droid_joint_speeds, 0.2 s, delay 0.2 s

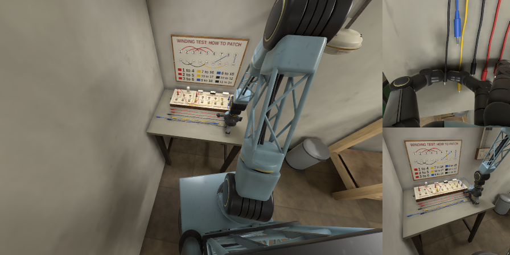R joints 17 30 0 131 -2 13 7, 546 -143 1, 10 -3 -99, 92 -37 10, 4, tips 0 -16 154, 30 118 163, 0 11 157, -30 107 170. Torso joints 446. Base. Camera 11 195 787, 58 -7 -81, -12 -99 0

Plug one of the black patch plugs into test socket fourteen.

[0.03, -0.14, 0.03, 0.01, 0.01, 0.15, -0.02, 1.00, 0.000, 0.007, -0.003, 0.000, 0.000, 0.000, 0.000, -0.014, -0.005, 0.000, -0.006, 0.002, 0.001, 0.000, 0.000, 0.00]
